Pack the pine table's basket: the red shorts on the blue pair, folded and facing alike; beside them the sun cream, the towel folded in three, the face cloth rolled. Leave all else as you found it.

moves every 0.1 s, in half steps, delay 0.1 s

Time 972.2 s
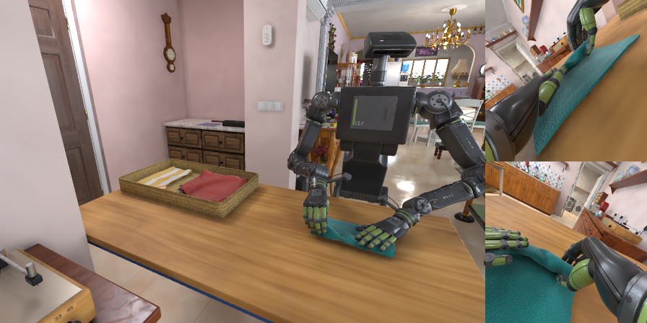C518 R569617425505590456453463419028t515524624i521568625m504566625r488562621l472564610e573597541 L607632418453587485575548545029t556396574i527355596m505349604r482353596l460377585e720584452

R504496510 L502496506
R504496510 L504496506
R504496508498500500500
R504496506
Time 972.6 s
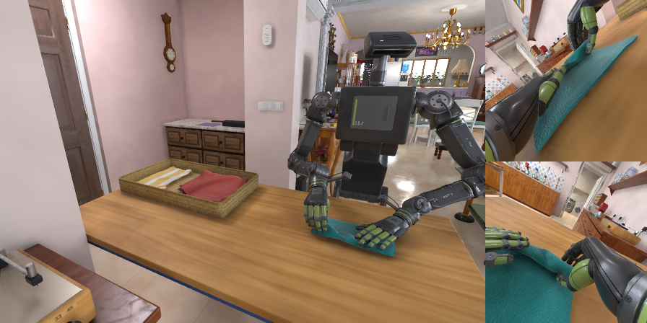C518 R570616426504590456454463420028t515524624i521568625m504566625r488562621l472564610e574597542 L607632418453587485575548545029t556396574i527355596m505349604r482353596l460377585e721584452

hold
hold
L500498502
R500498500
R498500494506500498500 L498498500
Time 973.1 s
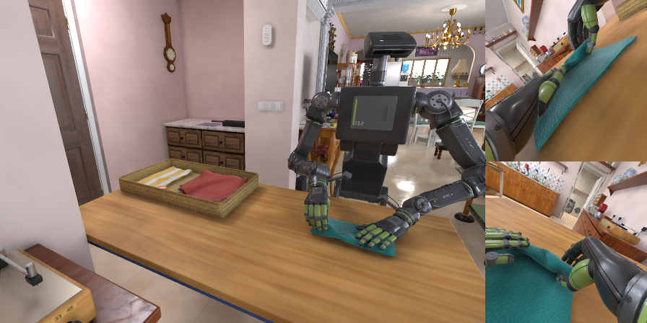C518 R570616427504589455454462420028t515524624i521568625m504566625r488562621l472564610e574598543 L608632418453587485575548545029t556396574i527355596m505349604r482353596l460377585e721584452

R494502488510500496500e482490472 L498500498502500500500
R492502484512500494500 L496500496
R490502486514500494500 L496500496
R492500488514500492500 L498498498
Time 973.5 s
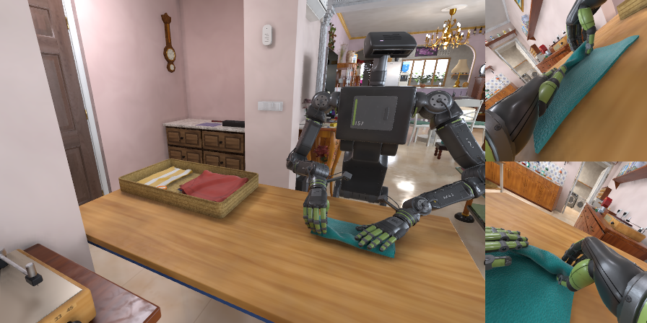C518 R569617424508592462452470417028t516524624i521568625m504566625r488562621l472564610e571596539 L607633418453587485575548545029t556396574i527355596m505349604r482353596l460377585e720584452

R494500490516500492500 L500498498
R492502488518500490500 L498498498
R492502488518500490500 L498498498
R490502488516500490500 L498500498
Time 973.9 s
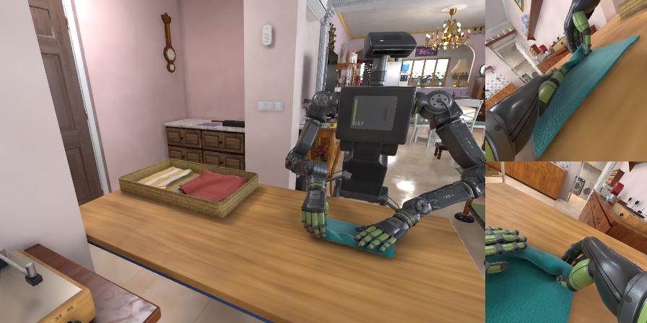C518 R568618421514595474451484414028t516524624i521568625m504566625r488562621l472564610e568593531 L606633417453587485575548545029t556396574i527355596m505349604r482353596l460377585e719584451

R492500488516500492500 L498500496
R492500490512500494500 L498498498
R492500490508500494500 L498498498
R492500488506502496500 L498498498
